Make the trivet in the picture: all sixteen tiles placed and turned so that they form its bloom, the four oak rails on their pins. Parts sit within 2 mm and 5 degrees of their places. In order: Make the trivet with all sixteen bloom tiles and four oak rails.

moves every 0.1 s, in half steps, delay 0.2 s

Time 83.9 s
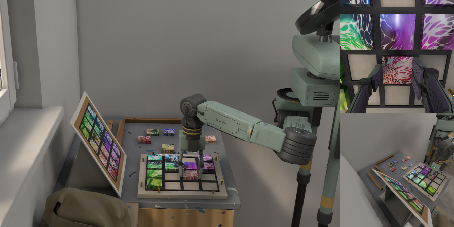C522 R525701621500600500600500503049e599649569

hold
R500494500
R500484500
R500474507
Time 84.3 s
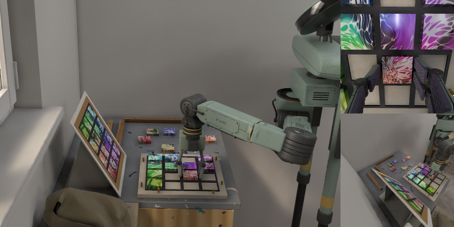C522 R525701621500600500600500503058e599649569

R496470519
R492474541
R486488567
R481498597
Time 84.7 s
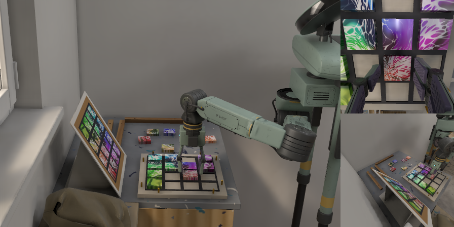C522 R525696623500600500600500503058e596645570

R476502621
R474500634
R473500642
R472500643
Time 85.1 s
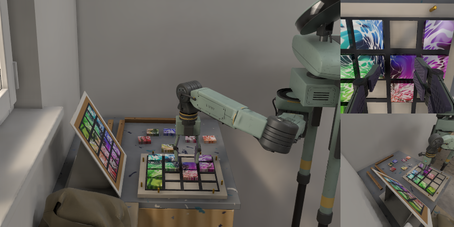C522 R521695644500600500600500503058e577641579

R472500643
R473500642
R473500646
R471500645
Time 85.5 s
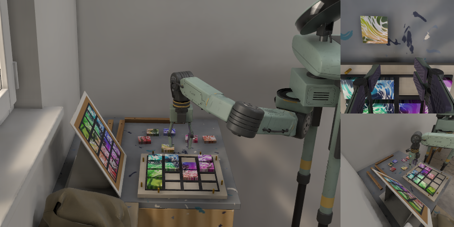C522 R515695674500600500600500503058e555636597

R472500640
R474504634
R477510617
R482518593502502501500
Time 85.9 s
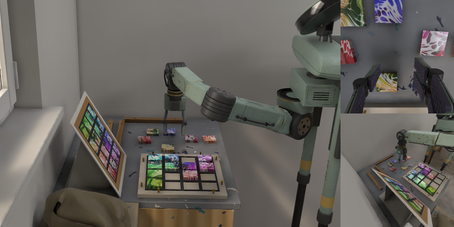C522 R510695703501600499600499503058e539635622

R486524564
R490524537
R495518516
R499510504
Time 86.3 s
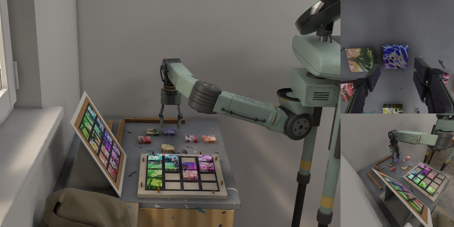C522 R506699721501600499600499502058e534638635

hold
hold
hold
R500508500
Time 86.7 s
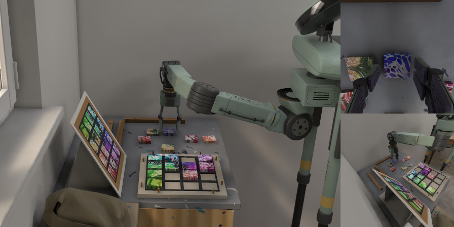C522 R506701722500600500600500502058e533638636

R500516500500498500500
R500520500
R500516500
R500510500
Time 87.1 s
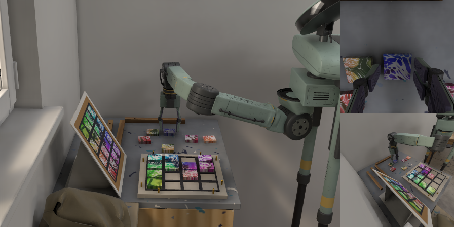C522 R506703722500600500600500503058e533639636

R500504500500500500460
R500500500500500500460
R500500500500500500460
R498500499500500500460
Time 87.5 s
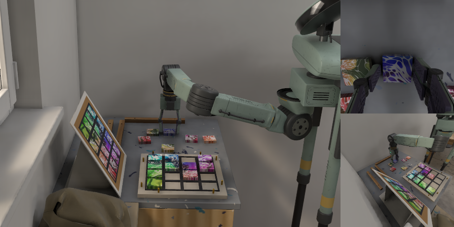C522 R506705722500600500600500503051e533640636

R498500499500500500490
R500500500500500500490
R500500500500500500490
hold
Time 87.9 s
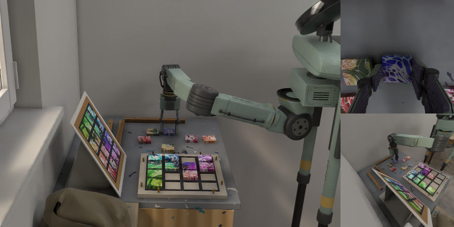C522 R506705722500600500600500503049e533640635

R500498500
R500488500
R501474498500498500500
R505458486499490502500
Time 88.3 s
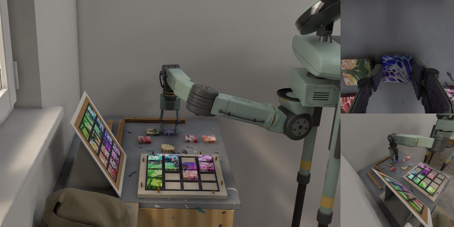C522 R506704722500600500600500503049e533640635

R507450470499480502500
R513456445499466502500e522482449
R521468421499450502500e525502424
R526484403500436503500
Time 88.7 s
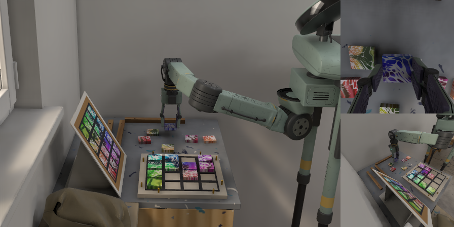C522 R508695716499600500599501516049e536635630

R529494392499430502500e546500403
R531498386497426500500e551508403
R529500385497426500500e559504409
R528502387496426502500e570488417
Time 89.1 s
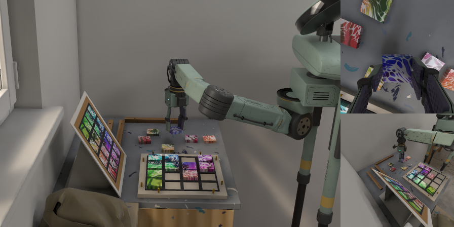C522 R513693694497600499580503560049e545636610

R531500384494424501500
R531500386496426499500
R530500388496428499500e573516427
R526502400496436499500e565522438
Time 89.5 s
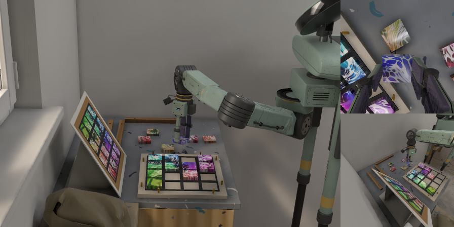C522 R519693671497600495539506592049e561633593

R521506417496446499500e559512454
R516508445496462499500
R510508470498478499500
R502506487
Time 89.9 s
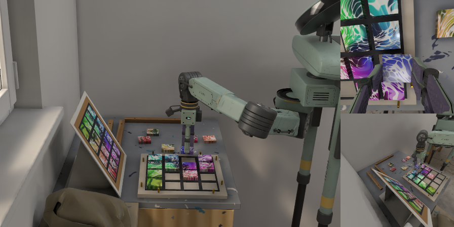C522 R524694654500600492501508600049e573636583

R501504496500498500500
R500502500
hold
hold
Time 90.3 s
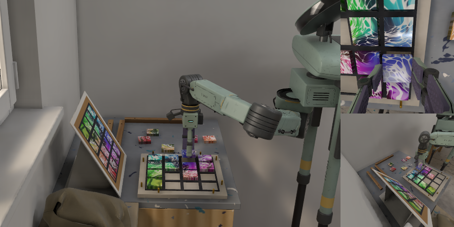C522 R524695652500600492497508600049e575636582

hold
R500510500
R500520500
R500524500
R500520500
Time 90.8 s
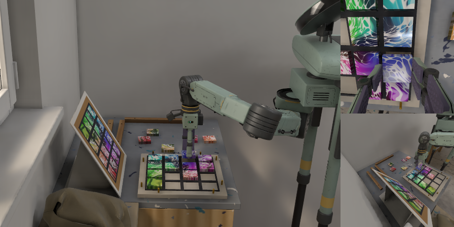C522 R524697652500600492497508600049e574637582

R502512501
R500506500
hold
hold
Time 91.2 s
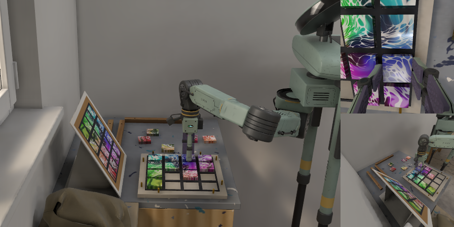C522 R524700652500600492497508600049e574638582

R500500500500500500510
R500500500500500500509
hold
hold
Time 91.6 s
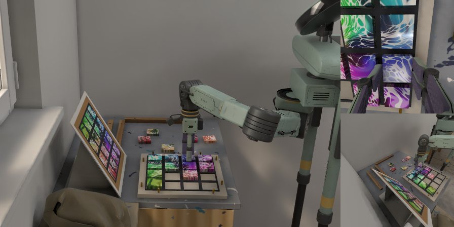C522 R524700652500600492497508600054e574638582

hold
R500492500
R502484501
R504478505
R507478518
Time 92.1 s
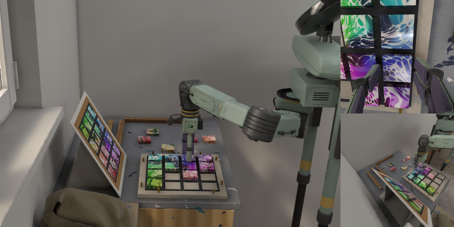C522 R524699652500600492497508600058e574637582

R519484549503498500500
R534494579504496501500
R545498605504494501500e447484543
R549500615504494501500e424510553
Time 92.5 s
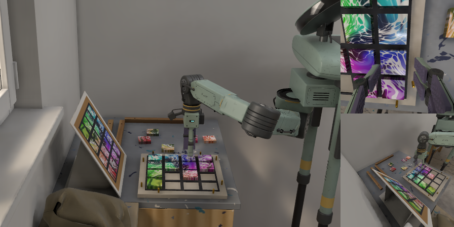C522 R527695659500600493496507600058e571634585

R551502617506494499500e420512563
R553506621506494499500e422498577
R552508619506492499500e419510584
R547516611507494500500e423524585
